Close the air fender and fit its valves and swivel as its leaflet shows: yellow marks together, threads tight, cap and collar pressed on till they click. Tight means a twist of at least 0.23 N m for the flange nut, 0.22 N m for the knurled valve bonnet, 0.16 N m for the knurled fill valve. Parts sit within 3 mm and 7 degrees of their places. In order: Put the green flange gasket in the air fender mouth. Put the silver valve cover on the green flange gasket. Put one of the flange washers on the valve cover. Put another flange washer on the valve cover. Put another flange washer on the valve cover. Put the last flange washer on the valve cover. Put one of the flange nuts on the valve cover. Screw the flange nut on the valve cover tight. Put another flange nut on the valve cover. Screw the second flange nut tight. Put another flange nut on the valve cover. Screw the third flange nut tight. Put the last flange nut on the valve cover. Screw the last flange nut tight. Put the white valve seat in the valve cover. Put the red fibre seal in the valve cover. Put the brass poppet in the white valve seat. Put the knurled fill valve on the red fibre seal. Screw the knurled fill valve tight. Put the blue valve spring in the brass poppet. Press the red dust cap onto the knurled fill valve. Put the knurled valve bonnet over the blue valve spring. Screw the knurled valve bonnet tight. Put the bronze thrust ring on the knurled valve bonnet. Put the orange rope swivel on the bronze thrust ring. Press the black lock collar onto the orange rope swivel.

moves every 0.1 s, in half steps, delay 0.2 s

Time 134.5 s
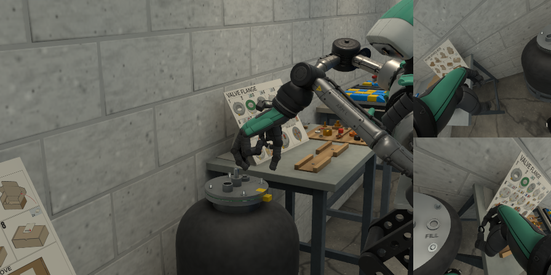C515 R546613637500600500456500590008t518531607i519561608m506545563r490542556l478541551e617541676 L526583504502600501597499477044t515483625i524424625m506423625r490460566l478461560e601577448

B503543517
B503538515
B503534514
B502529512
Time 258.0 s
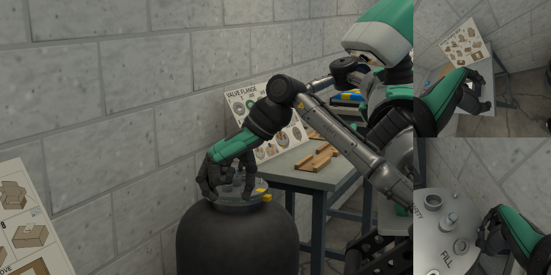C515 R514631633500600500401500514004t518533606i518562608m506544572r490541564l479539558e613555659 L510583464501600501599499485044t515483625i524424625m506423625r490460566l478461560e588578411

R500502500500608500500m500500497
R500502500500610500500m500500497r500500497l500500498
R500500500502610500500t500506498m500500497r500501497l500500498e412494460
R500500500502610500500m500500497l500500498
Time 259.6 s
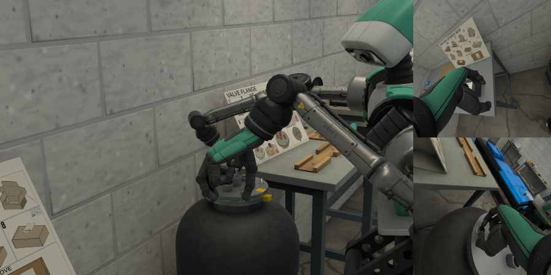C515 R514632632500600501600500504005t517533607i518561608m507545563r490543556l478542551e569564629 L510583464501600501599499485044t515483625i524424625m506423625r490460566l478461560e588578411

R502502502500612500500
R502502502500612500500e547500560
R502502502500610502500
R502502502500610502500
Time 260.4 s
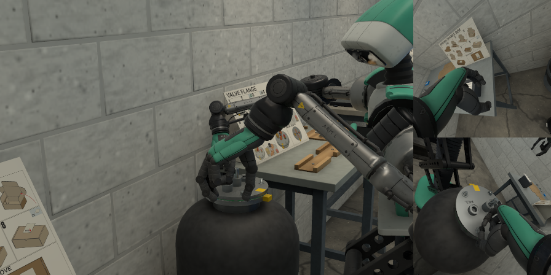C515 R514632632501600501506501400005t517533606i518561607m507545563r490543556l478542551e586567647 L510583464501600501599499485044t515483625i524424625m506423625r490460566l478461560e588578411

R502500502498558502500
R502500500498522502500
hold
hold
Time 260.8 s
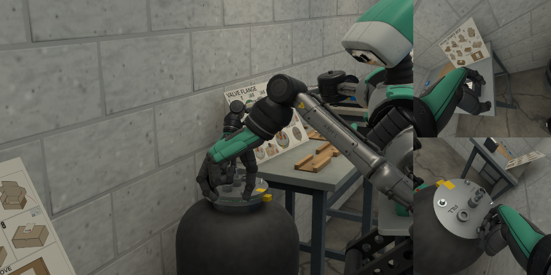C515 R514632633501600500452501412004t517534606i518561608m507545563r490543556l478542551e602565656 L510583464501600501599499485044t515483625i524424625m506423625r490460566l478461560e588578411

R502500500500494502500t501504498i501496499
R502500498500486502500t500501500i500499500
R500498498500468500500t500499500i500501500
R500496500500448500500t500498500i500502500
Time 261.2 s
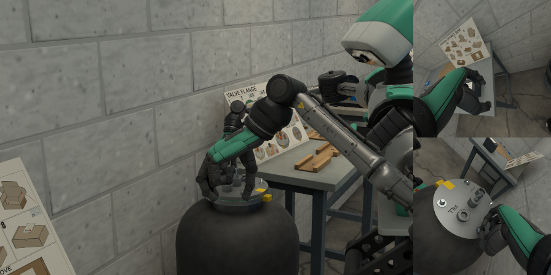C515 R514632633500600500454500411004t517534606i518562608m507545563r490543556l478542551e603565657 L510583464501600501599499485044t515483625i524424625m506423625r490460566l478461560e588578411

R498496500500424500500t500497501i500503500
R498496500500404500500t500495500i499504500m500499503r500499502l500499502
R498494498500394500500m500499507r500497503l500499503
R500492498500392500500m500498507r500498506l501497504
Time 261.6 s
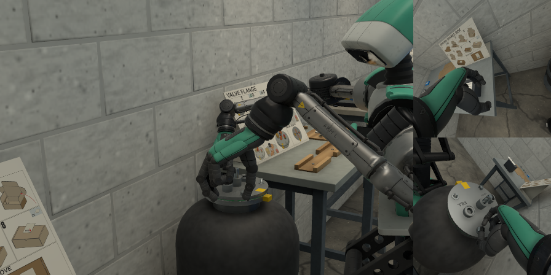C515 R514631633500600500495500400008t517532607i518564608m507545563r490543556l478542551e595567653 L510583464501600501599499485044t515483625i524424625m506423625r490460566l478461560e588578411

R500494498500394498500t500498500m500500506r500499504l501499505
R500496498502394498500m500500505r500500503
R500498498502392498500r500500502l500500503
R502498500502392500500r500500502
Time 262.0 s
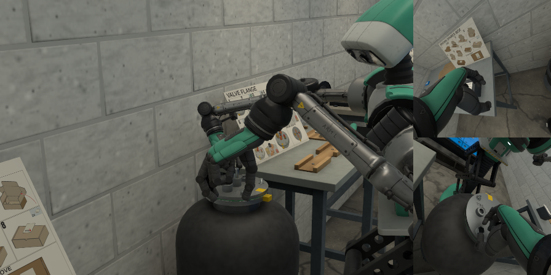C515 R514630632500600499565499424012t517528606i517566608m507543571r490540562l479539556e576568639 L510583464501600501599499485044t515483625i524424625m506423625r490460566l478461560e588578411

R502498500502392500500r500500502l500500502e482476478
R500498502502392500500r500500502e492460490
R500498502502392500500
R502500502502394500500r500500501
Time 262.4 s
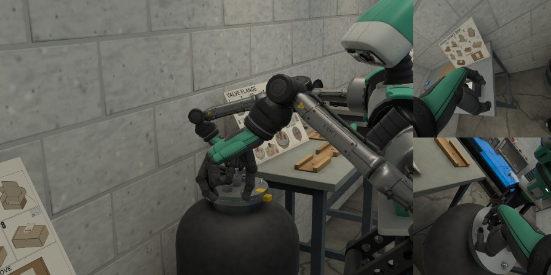C515 R514630632500600499600500491013t517527607i517566608m507543574r490540564l479539559e569566630 L510583464501600501599499485044t515483625i524424625m506423625r490460566l478461560e588578411

R502498500502394500500
R502498500500394500500
R502498500500394500500
R502500502500394500500
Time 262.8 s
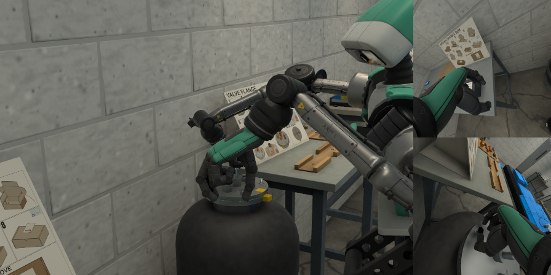C515 R514630632499600500578500563013t517527607i517566608m507543574r490540566l479539559e572558633 L510583464501600501599499485044t515483625i524424625m506423625r490460566l478461560e588578411

R500500500500394500500
R500500500500394500500
R500498500500394500500
R502498500500394500500
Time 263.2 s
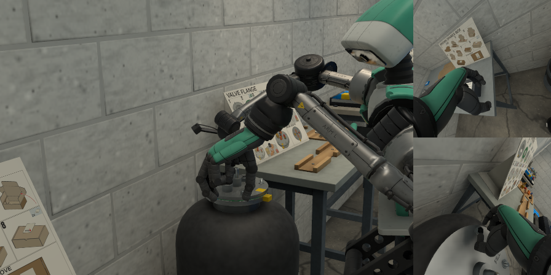C515 R514630633500600500512500599013t517527607i517566608m507543574r490540566l479539559e580551642 L510583464501600501599499485044t515483625i524424625m506423625r490460566l478461560e588578411

R502500500500394500500e585508554
R500500500500394502500e593526553
R500502502498394502500
R500506502498396502500e585532535
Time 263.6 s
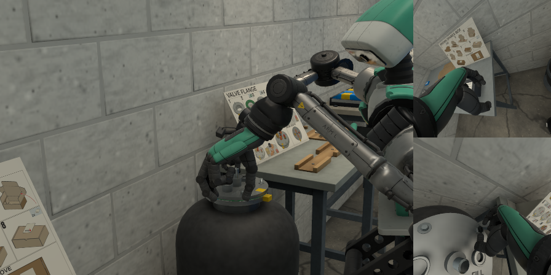C515 R515630632500600500440500580013t517527607i517566608m507543574r490540566l479539559e595549652 L510583464501600501599499485044t515483625i524424625m506423625r490460566l478461560e588578411

R500508502498404502500
R500508502498412500500
R497502504498434502500
R497500504498466502500
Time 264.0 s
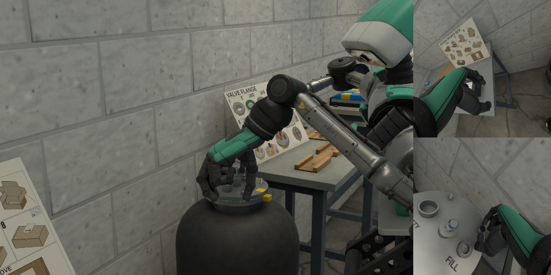C515 R515631632500600501402500520013t517527607i517566608m507543574r490540566l479539559e611555659 L510583464501600501599499485044t515483625i524424625m506423625r490460566l478461560e588578411

hold
hold
hold
Rt501505500i501495500
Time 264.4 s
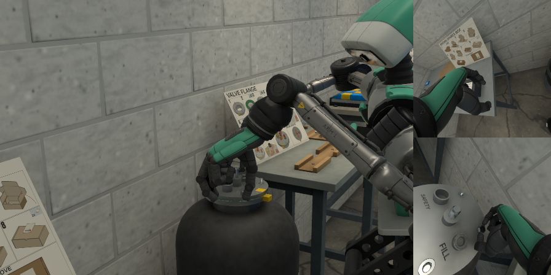C515 R514632632500600500400500497013t517527607i517566608m507543574r490540566l479539559e614555659 L510583464501600501599499485044t515483625i524424625m506423625r490460566l478461560e588578411

hold
Ri501495500
Rt500502500i501495500
Rt500501500i500499500
Rt500502500
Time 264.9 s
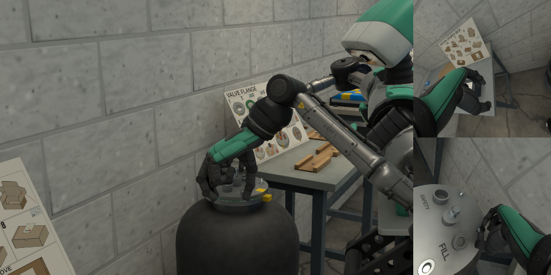C515 R514632632500600500400500498006t518532607i518562608m507543574r490540566l479539559e614555659 L510583464501600501599499485044t515483625i524424625m506423625r490460566l478461560e588578411

R502500500t500503500
Rt500503500
Rt500499499i500498499
Rt500501498i501496498
Rt500503498i501493497m500500497r500500497l500500498
Rt500505497i501493496l501500497
R502500498500518500500m500500497e500510500
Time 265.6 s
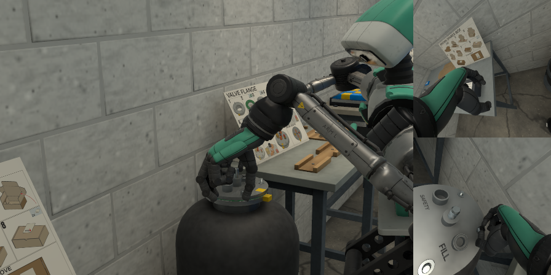C515 R514632632500600500400500498004t518534606i518562608m507543574r490540565l479539559e614555659 L510583464501600501599499485044t515483625i524424625m506423625r490460566l478461560e588578411

R502500500500554500500m500500497r500500497l501501498e498528502
R502500500500582500500i501493497m500500497l500500498
R502500500500598500500t501505498m500500497r500500497l500500498
R500500500502608500500m500500497r500500497l500500498
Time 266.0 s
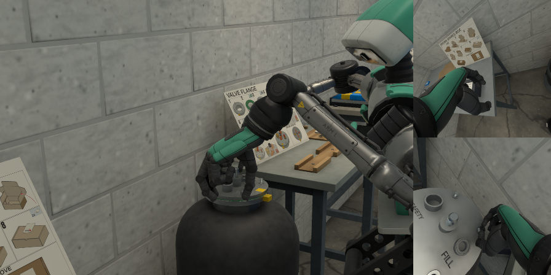C515 R514632632500600499402500522004t517534606i518562608m507543569r491540562l479540556e614558659 L510583464501600501599499485044t515483625i524424625m506423625r490460566l478461560e589577411

R502500500502614500500m500500497l500501498
R502500500502614500500m500500497r499501498l500501498
R502500500502612498500e408500451
R502500500502612498500t500506497m500501498r500501498l500501498
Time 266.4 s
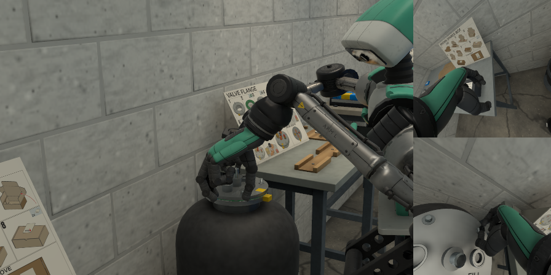C515 R514632633499600499445500583004t518533606i518561608m507544566r491540559l479540553e601560656 L510583464501600501599499485044t515483625i524424625m506423625r490460566l478461560e589577411

R500500500502612498500
R500502500500612500500e430510443
R502502500500612500500m500501499r499502499e436486440
R502502500500614498500e441480437
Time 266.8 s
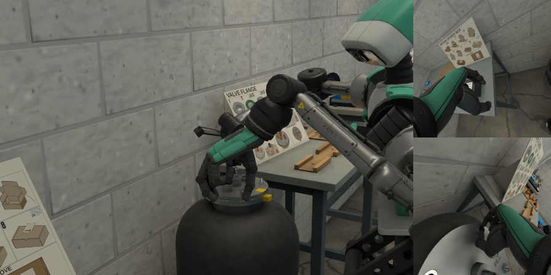C515 R514632633500600501522500598005t518533606i518561608m507544563r490541557l478542551e584562646 L510583464501600501599499485044t515483625i524424625m506423625r490460566l478461560e589577411

R500500502500614498500e454496444
R500500502500612500500e461508451
R500500502502612502500
R500500502502612502500
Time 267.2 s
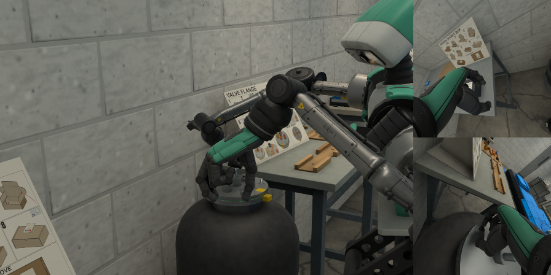C515 R514632632501600501586499552005t518533606i518560608m507545563r490543556l478542551e572560634 L509583464501600501599499485044t515483625i524424625m506423625r490460566l478461560e588578411

R500500502500612500500
R500500502500612500500
R502502502500612502500
R501502504500614502500
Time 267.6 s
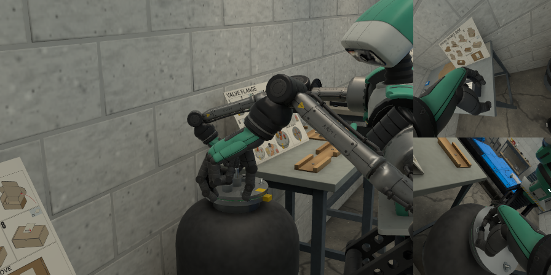C515 R514632632501600501597499474005t518533606i518560608m507545563r490543556l478542551e568565628 L510583464501600501599499485044t515483625i524424625m506423625r490460566l478461560e588577411

R501502504500614502500
R501502504500614502500
R501502504500614502500
R501500504500614502500
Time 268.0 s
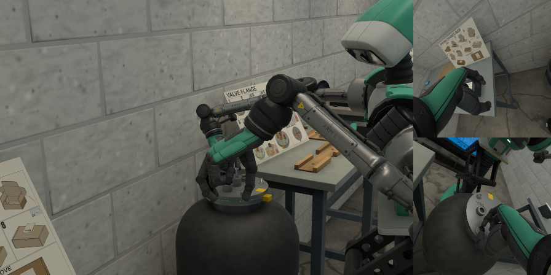C515 R514632632502600501549500413005t517533606i518560608m507545563r490543556l478542551e575568637 L510583464501600501599499485044t515483625i524424625m506423625r490460566l478461560e589577411

R501500504502612502500
R502500502502606502500e601480555
R502500502499570504500
hold
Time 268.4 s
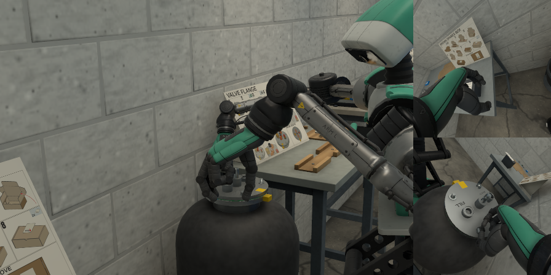C515 R514632632502600501471501404005t517533606i518561608m507545563r490543556l478542551e594566652 L510583464501600501599499485044t515483625i524424625m506423625r490460566l478461560e589577411

hold
hold
R502498500500494502500t501505498i501495498
R502498500500486502500t500502499i500498499
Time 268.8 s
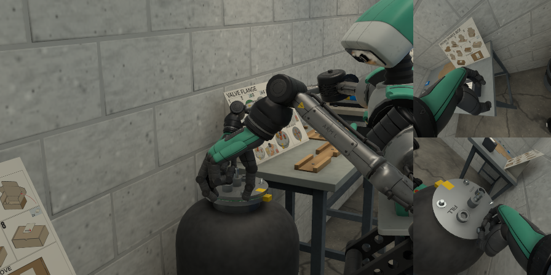C515 R514632632501600499452500412005t517533606i518561608m507545563r490543556l478542551e603565656 L510583464501600501599499485044t515483625i524424625m506423625r490460566l478461560e588578411

R500498500500468500500t500499500i500501500
R500496500502448500500t500498500
R500496500502424500500t500497501i500502500
R500496500500404500500t500495500i500505500m500499502r500499502l500499501
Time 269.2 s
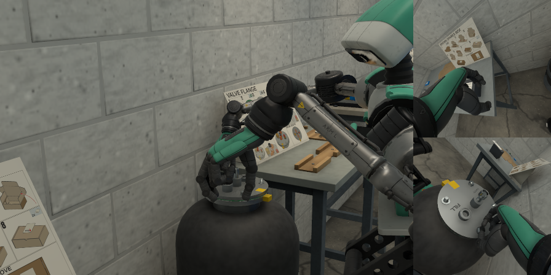C515 R514632632501600500466500406005t517533606i518561608m507545563r490543556l478542551e600565655 L510583464501600501599499485044t515483625i524424625m506423625r490460566l478461560e588578411

R498494498498396500500i500505499
R500494498500394500500m500499506r500500503l500499501
R500496498502392500500m500499507r500499503l501499505
R500496498502392500500i499500500m500499507r500499507l500500504
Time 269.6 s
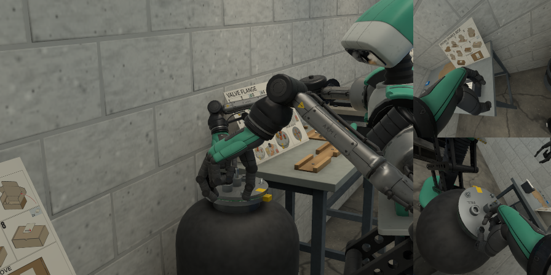C515 R514631632500600500532500405012t517528606i518566608m507544564r490542558l478541552e584567646 L510583464501600501599499485044t515483625i524424625m506423625r490460566l478461560e588578411

R500498498502392498500m500500505l501499503
R502500500502392498500i500499500m500500503l500500502
R502500500502392498500r500500502e481476474
R500498502502392500500m500500501l500500502
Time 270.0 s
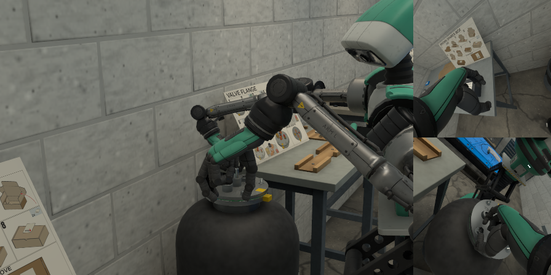C515 R514631632500600500589500454012t517528606i517567608m507543572r490541564l478540556e571567632 L510583464501600501599499485044t515483625i524424625m506423625r490460566l478461560e588578411

R500498502502392500500
R502500500500394500500
R502498502500394500500l501500501
R500498502500394500500
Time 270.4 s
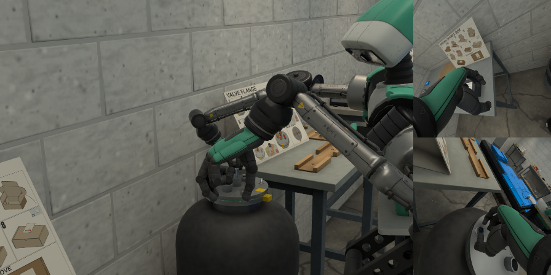C515 R514631632500600500596500529012t517528606i518566608m507543574r490541566l478540558e569562630 L510583464501600501599499485044t515483625i524424625m506423625r490460566l478461560e588577411

R500498500502394500500
R502500500502394500500
R502500500500394500500l500499501e549464542
R500498500500394500500
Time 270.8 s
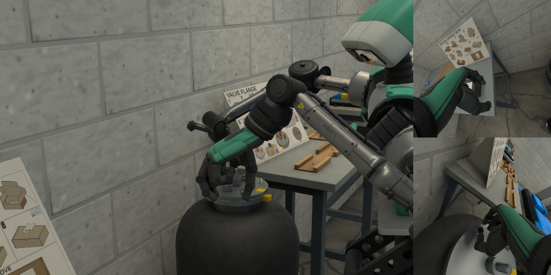C515 R514630633499600501549500587012t517528606i518566608m507543574r490541566l479540559e575555637 L510583464501600501599499485044t515483625i524424625m506423625r490460566l478461560e588577411

R500498500500394500500
R502500500498394500500e580498557
R502500500498394500500
R500500502500394502500e590522551
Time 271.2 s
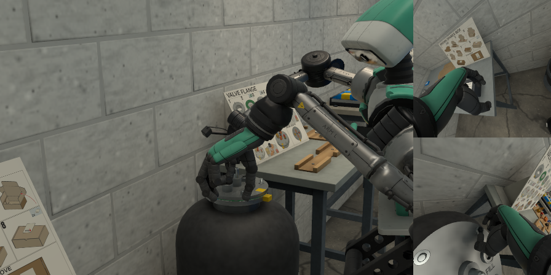C515 R514630633500600500474500597012t517528606i518566608m507543574r490541566l478539560e587549646 L510583464501600501599499485044t515483625i524424625m506423625r490460566l478461560e589577411

R500502500500394502500e591532545
R500506502498396500500
R500506502498404500500
R499504504498414502500
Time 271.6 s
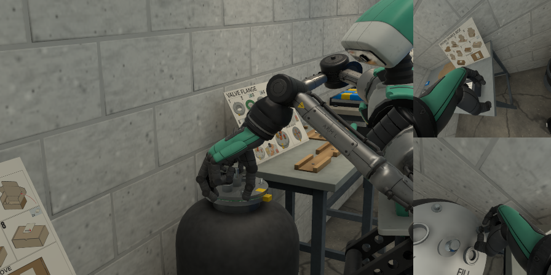C515 R515631632500600501414500552012t517528606i518566608m507543574r490541566l478539560e605552656 L510583464501600501599499485044t515483625i524424625m506423625r490460566l478461560e588578411

R500504502498434502500
R497502504498466502500
R497500504
hold
